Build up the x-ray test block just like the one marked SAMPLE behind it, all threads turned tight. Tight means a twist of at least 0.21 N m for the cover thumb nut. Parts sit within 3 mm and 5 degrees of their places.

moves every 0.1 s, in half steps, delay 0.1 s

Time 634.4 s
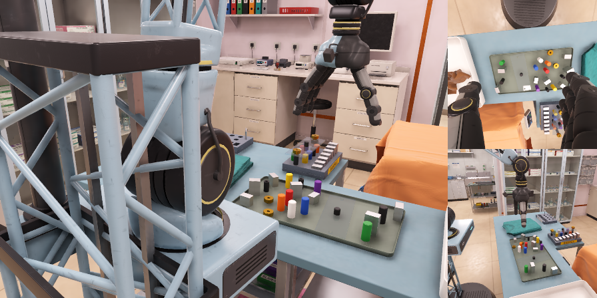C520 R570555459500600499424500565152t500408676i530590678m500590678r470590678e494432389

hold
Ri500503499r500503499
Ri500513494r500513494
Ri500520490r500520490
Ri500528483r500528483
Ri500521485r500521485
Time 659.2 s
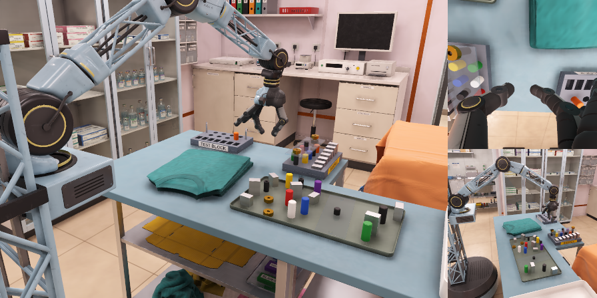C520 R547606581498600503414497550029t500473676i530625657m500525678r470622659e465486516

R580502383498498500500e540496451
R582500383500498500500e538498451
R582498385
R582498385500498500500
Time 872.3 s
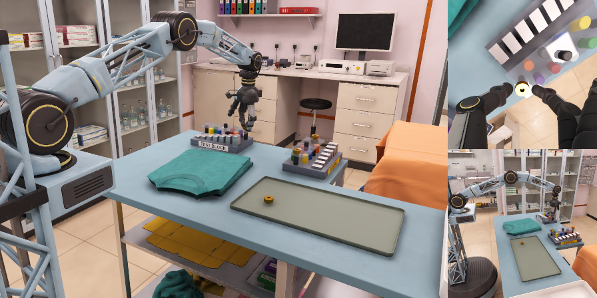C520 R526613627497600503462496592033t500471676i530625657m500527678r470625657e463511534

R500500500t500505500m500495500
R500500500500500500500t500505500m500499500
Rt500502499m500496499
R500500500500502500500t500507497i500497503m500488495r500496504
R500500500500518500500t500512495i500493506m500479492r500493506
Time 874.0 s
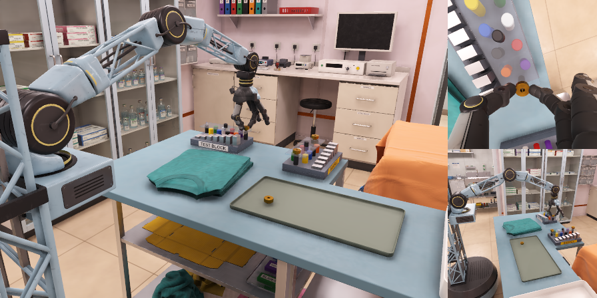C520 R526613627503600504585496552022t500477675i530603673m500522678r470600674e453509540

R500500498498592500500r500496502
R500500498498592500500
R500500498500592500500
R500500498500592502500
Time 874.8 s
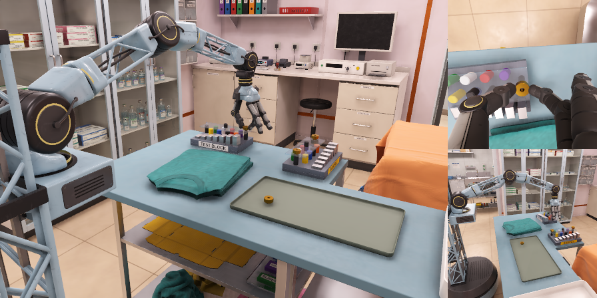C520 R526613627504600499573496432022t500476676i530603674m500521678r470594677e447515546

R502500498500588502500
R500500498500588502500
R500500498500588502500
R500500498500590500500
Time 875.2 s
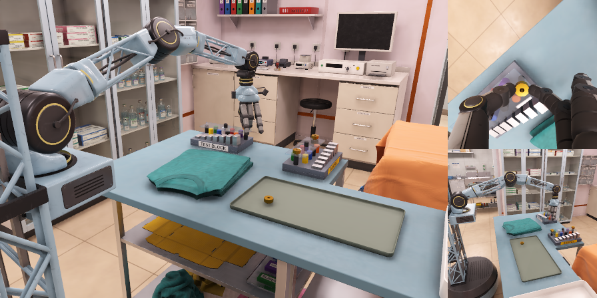C520 R526613627502600496519496402022t500476676i530603674m500521678r470594677e447519547

R500500498500586500500
R502500500498574502500
R502500500500556502500t500510496i500504498m500486495
R502500498500532500500t500503499i500501499m500496499
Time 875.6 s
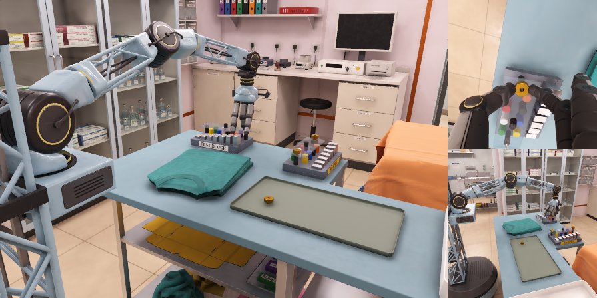C520 R526613627500600495462496408022t500476676i530603674m500521678r470594677e447523548

Rt500499500i500499500m500499500
Rt500499500i500499501m500501500
Ri500496502
R500500500t500499500m500501500
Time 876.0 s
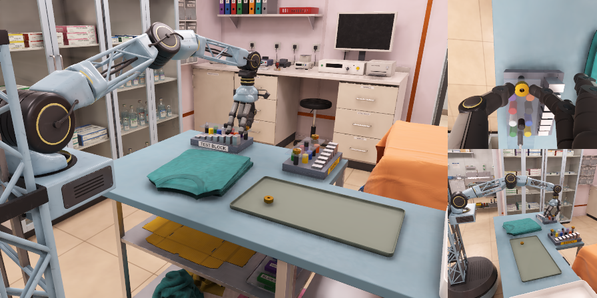C520 R526613627499600496449496414025t500474676i530603673m500522678r470594677e447523548

Rt500497500i500501500m500503500r500504498
Rt500494500i500511494m500506500r500514493
Rt500495500i500516490r500517491
Rt500498500i500516489r500519487
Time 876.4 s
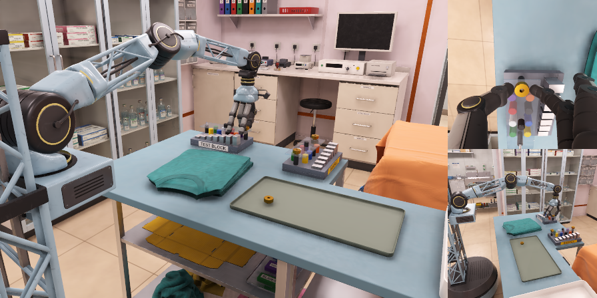C520 R526613627499600496449496414031t500471676i530604673m500526678r470599674e447523548

R500500500500494500500i500514489r500513490
R500498500500476500500i500507494r500512490
R500496500500456500500i500505496r500508494e496496501
R498496500500434500500i500505496r500505496
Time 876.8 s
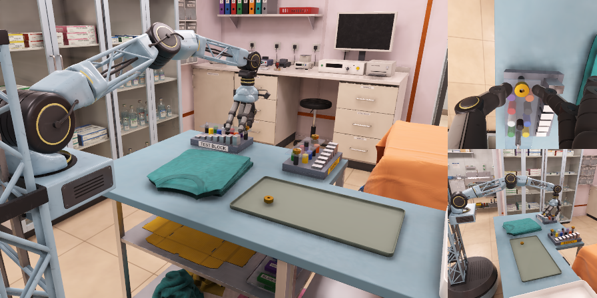C520 R526613627500600495455496411037t500469676i530619662m500529678r470619661e447523548

R498500500500418500500r500503498
R498500500500412500500i500504496
R500498498500412498500i500502498
R498498500502412498500
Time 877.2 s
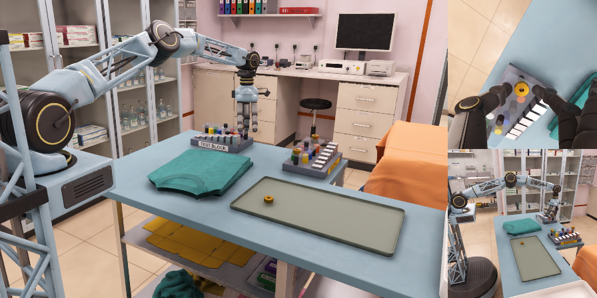C520 R526613627501600496506496400037t500469676i530623658m500529678r470625657e447521548

R498500500502412500500
R500500498500412500500
R500500498500410498500
R500500498500410498500
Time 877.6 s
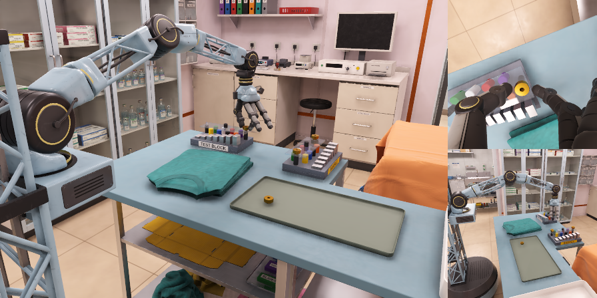C520 R526613627504600498569496428037t500469676i530625657m500529678r470625657e447515545

R500496498500410498500
R502500498500408500500e508484488
R498500500500408500500
R500500500500408500500
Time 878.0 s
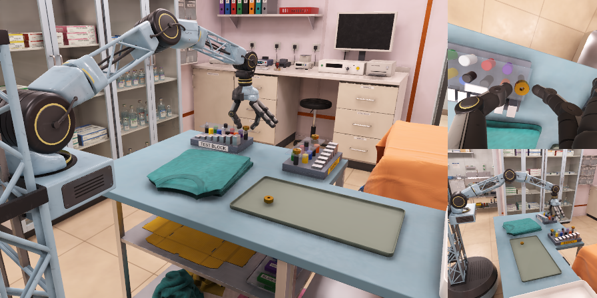C520 R526613627504600500597496476037t500469676i530625657m500529678r470625657e448512544

R500498500500408498500
R502498498500408500500
R500500500500408500500
R502500500502410500500
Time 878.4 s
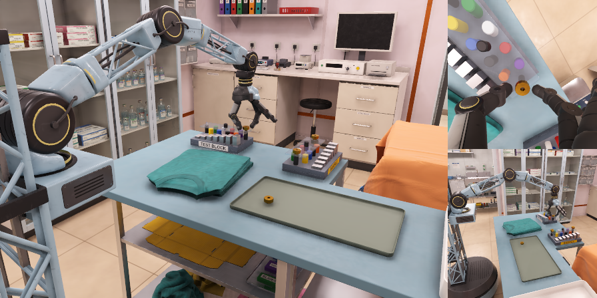C520 R526613627503600502592496540037t500469676i530625657m500529678r470625657e452509541

R500498500502408500500
R500498498500408498500
R502500500500408498500
R500502500500410500500
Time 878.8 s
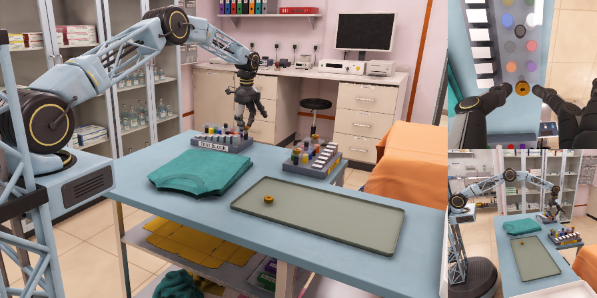C520 R526613627501600504549496587037t500469676i530625657m500529678r470625657e457508537

R502502500500408500500
R502502500500408500500
R500500500500416500500t500504500m500497500
R500500500500430500500t500506500m500495500
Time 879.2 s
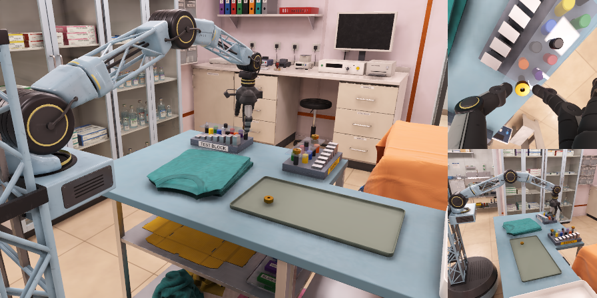C520 R526613627498600504479496598037t500469676i530625657m500529678r470625657e463511534

R500500500500450500500m500495500
R500502500500476500500t500505500m500495500
Rt500505500m500495500
Rt500505500m500499500
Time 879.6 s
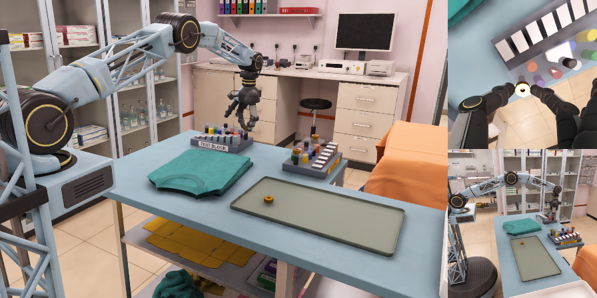C520 R526614627496600503451496587027t500474676i530625657m500524678r470625657e465512533

R500498500t500505498i500498501m500493497r500499501
R500498500500502500500t500510496i500493506m500484494r500495504
R500498500500518500500t500514494i500493506m500477491r500491507
R500498500500540500500i500492506r500492506
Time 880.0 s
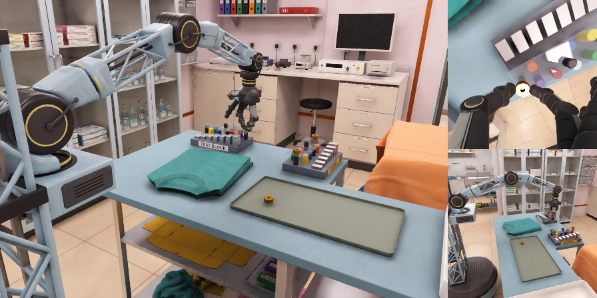C520 R526613627497600503452496588023t500477676i530621660m500523678r470621660e465512533

R498498500500566500500t500514495i500492506r500492506
R498498500500582500500i500492506r500492505
R500498498500590500500i500492505r500492505
R500498500500592502500i500492505r500492505
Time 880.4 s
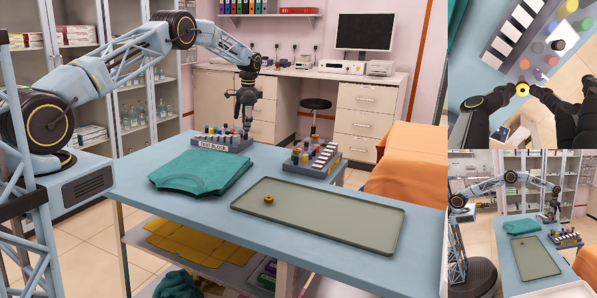C520 R526613627499600504498496600022t500477676i530611667m500522678r470611667e462510534

R500498500500592502500i500492505r500492505
R500498500500592500500i500492505r500492505
R500498500500592500500i500492504r500492504e467498520
R500498500500592500500r500493504
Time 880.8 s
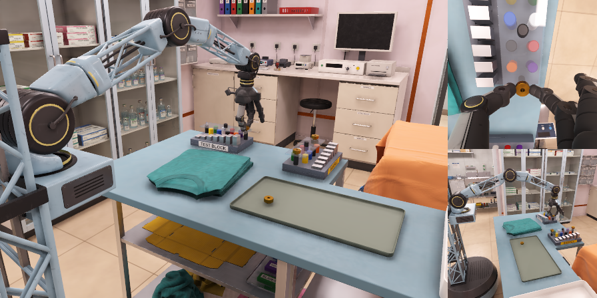C520 R526613627501600504559496581022t500477676i530601673m500522678r470602673e457509537

R500498500500592500500
R500498500500592500500i500497501r500496502
R500498500500592502500
R500500500500592502500
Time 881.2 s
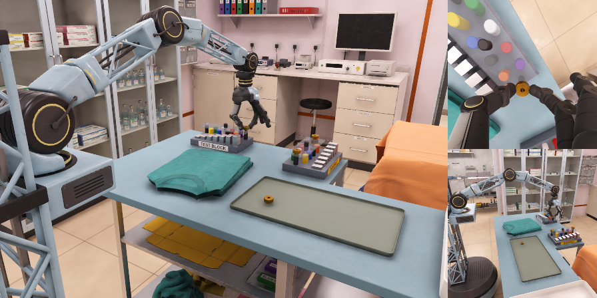C520 R526613627504600503596496529022t500477676i530596676m500522678r470595676e451510541

R502500498500592500500
R500498498498592500500
R502498498500592502500
R502500500500592502500
